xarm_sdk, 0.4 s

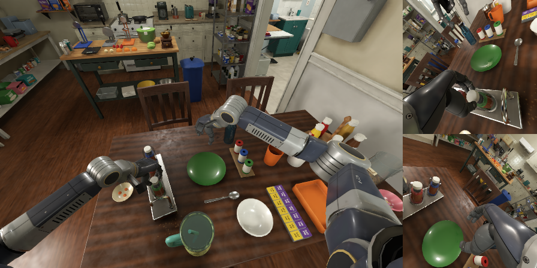R 573 -51 289, 0 0 -100, 85 53 0, 55, tips 15 12 124, 24 82 126, 6 82 125, -10 40 66, -21 39 60. L 447 169 184, -1 0 -100, -81 59 0, 24, tips 13 -27 124, 24 -66 125, 6 -66 125, -9 -41 57, -21 -40 52. Base. Camera 116 -4 776, 70 -5 -71, -7 -100 0
right.set_servo_cartesian([573.4, -51.1, 289.4, -179.9, 0.1, 121.7])
right.set_gripper_position(489)
right.move_thumb(15.3, 12.0, 124.3)
right.move_index(23.6, 81.9, 125.7)
right.move_middle(6.0, 82.3, 125.2)
right.move_ring(-9.8, 39.9, 66.3)
right.move_little(-21.4, 39.3, 59.6)
left.set_servo_cartesian([447.0, 169.4, 184.3, 179.7, -0.2, -126.2])
left.set_gripper_position(209)
left.move_thumb(12.8, -27.2, 123.9)
left.move_index(24.3, -65.6, 125.5)
left.move_middle(6.2, -66.2, 125.1)
left.move_ring(-9.4, -40.6, 57.2)
left.move_little(-21.1, -40.0, 52.2)
base.move(0.0, 0.0, 0.0)

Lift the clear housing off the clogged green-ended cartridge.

right.set_servo_cartesian([572.8, -51.3, 289.5, -180.0, 0.1, 121.7])
right.move_thumb(15.4, 11.6, 124.3)
right.move_index(23.6, 82.1, 125.7)
right.move_middle(6.8, 82.8, 125.2)
right.move_ring(-9.8, 40.3, 66.1)
right.move_little(-20.9, 39.0, 58.9)
left.set_servo_cartesian([447.5, 168.9, 188.0, 179.7, 0.1, -77.6])
left.set_gripper_position(76)
left.move_thumb(21.4, -68.2, 104.0)
left.move_index(20.3, -42.5, 116.5)
left.move_middle(5.2, -44.6, 114.8)
left.move_ring(-10.2, -42.2, 56.1)
left.move_little(-21.1, -40.9, 51.5)
base.move(0.1, 0.0, 0.0)
